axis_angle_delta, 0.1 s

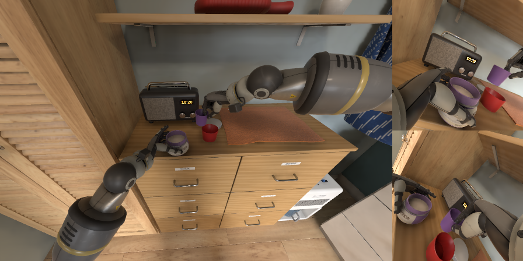R 629 -70 125, 20 19 -96, 70 66 28, 0, tips 13 38 103, 14 49 104, 6 38 53, -9 35 47, -18 35 42. L 595 50 38, 38 -86 -34, -92 -34 -17, 81, tips 14 6 105, 20 -115 87, 2 -92 104, -12 -90 101, -23 -83 88. Camera 240 -5 364, 79 -5 -61, -6 -100 0

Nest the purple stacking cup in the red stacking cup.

right position: 0.9 -2.1 -0.7; rotation: 0.00 0.02 -1.00 2.7; gripper: 0.0; thumb: 0.0 0.7 -0.3; index: 0.1 -0.8 -0.3; middle: 0.0 0.0 0.0; ring: 0.0 0.0 0.0; little: 0.0 0.0 0.0
left position: -0.3 0.2 1.1; thumb: 0.0 1.7 -0.8; index: -0.1 0.4 0.3; middle: 0.1 -1.1 -0.7; ring: 0.1 -1.2 -0.6; little: -0.1 -1.4 -1.0
